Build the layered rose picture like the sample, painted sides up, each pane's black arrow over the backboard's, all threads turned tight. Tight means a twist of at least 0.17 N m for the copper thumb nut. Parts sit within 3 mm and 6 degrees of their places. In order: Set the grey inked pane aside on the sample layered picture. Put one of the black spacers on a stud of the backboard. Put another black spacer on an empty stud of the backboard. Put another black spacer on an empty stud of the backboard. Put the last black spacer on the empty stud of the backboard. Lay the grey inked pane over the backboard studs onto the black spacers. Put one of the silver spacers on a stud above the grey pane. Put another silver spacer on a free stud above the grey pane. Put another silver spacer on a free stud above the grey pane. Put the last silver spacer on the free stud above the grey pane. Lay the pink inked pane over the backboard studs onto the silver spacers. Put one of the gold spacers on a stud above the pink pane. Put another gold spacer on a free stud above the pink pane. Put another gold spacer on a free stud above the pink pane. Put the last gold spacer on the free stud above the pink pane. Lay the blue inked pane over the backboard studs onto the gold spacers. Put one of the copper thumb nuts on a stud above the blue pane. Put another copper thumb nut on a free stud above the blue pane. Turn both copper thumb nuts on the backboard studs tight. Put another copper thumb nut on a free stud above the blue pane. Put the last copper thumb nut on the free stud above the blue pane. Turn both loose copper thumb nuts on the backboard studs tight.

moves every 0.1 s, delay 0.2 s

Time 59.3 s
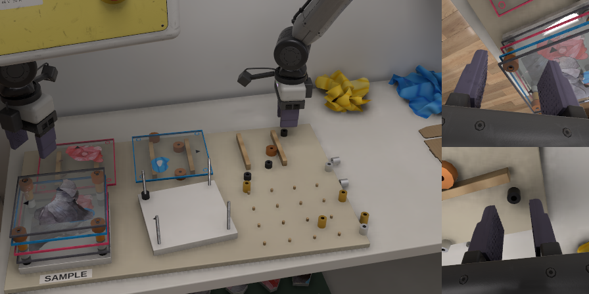C537 R536694536500600500493500600031e571576523 L411668476500600500590499457056e336633445

R499518499500499500469
R500512500
Re496503504
hold
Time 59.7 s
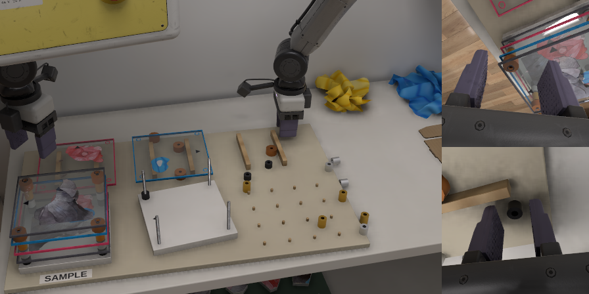C537 R535701536500600500492500600028e568581525 L411668476500600500590500457056e336633445

hold
hold
hold
hold
R500490499
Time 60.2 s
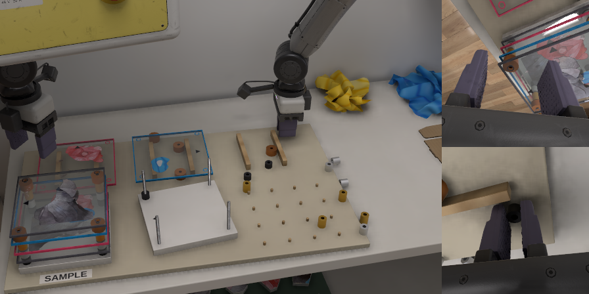C537 R535701536500600500492500600015e567581526 L411668476500600500590499457056e336633445

R497479496500501500500
R489472487500505500500
R478472475500509500500
R469476463500517500500
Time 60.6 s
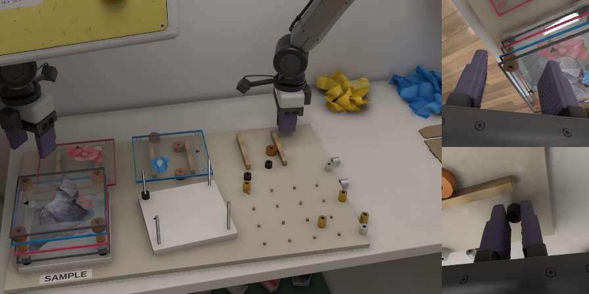C537 R535696535500600500493500600015e569578524 L411668476500600500590499457056e336633445

R465480458500524500500
R463483456500530500500
R463483457500532501500
R463483457500534501500e494517501
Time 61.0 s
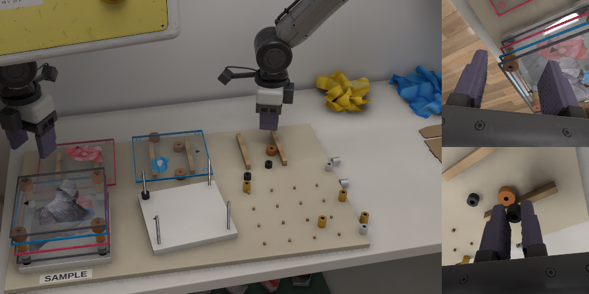C537 R522686520501600500520499598015e573576519 L411668476500600500590499457056e336633445

R464483457499534500500
R463484457499533500500
R464484457500530500500
R468486462500523500500
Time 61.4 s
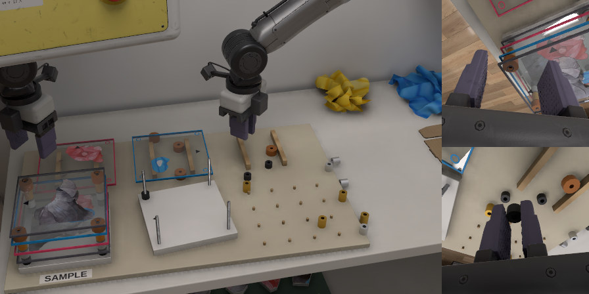C537 R507679503500600500562500579015e571582519 L411668476500600500590499457056e336633445

R474489469500516500500
R481497478
R488504485
R495506493e492509502
